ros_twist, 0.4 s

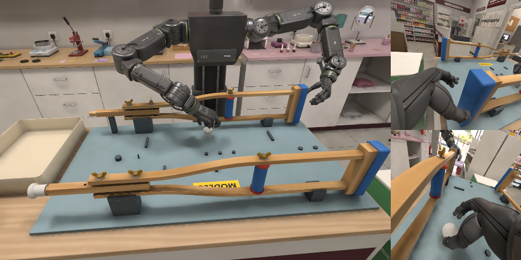R 457 -80 79, -36 10 -93, 26 97 0, 50, tips 13 8 104, 20 70 105, 5 71 105, -8 34 56, -18 33 50. L 390 364 142, 0 -76 -64, -100 -1 2, 61, tips 13 -2 104, 20 -76 106, 5 -76 105, -9 -34 55, -18 -32 50. Base. Camera 1205 -183 551, -83 6 -55, 8 100 -1

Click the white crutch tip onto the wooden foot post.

right_twist: {linear: {x: 0.002, y: -0.002, z: -0.090}, angular: {x: 0.00, y: 0.00, z: 0.00}}
right_gripper: {position: 0.050}
right_thumb: {thumb_x: 0.000, thumb_y: 0.000, thumb_z: 0.000}
right_index: {index_x: 0.000, index_y: 0.000, index_z: 0.000}
right_middle: {middle_x: 0.000, middle_y: 0.000, middle_z: 0.000}
right_ring: {ring_x: 0.000, ring_y: 0.000, ring_z: 0.000}
right_little: {little_x: 0.000, little_y: 0.000, little_z: 0.000}
left_twist: {linear: {x: 0.000, y: 0.000, z: 0.000}, angular: {x: 0.00, y: 0.00, z: 0.00}}
left_gripper: {position: 0.061}
left_thumb: {thumb_x: 0.000, thumb_y: 0.000, thumb_z: 0.000}
left_index: {index_x: 0.000, index_y: 0.000, index_z: 0.000}
left_middle: {middle_x: 0.000, middle_y: 0.000, middle_z: 0.000}
left_ring: {ring_x: 0.000, ring_y: 0.000, ring_z: 0.000}
left_little: {little_x: 0.000, little_y: 0.000, little_z: 0.000}
cmd_vel: {linear: {x: 0.000, y: 0.000}, angular: {z: 0.000}}
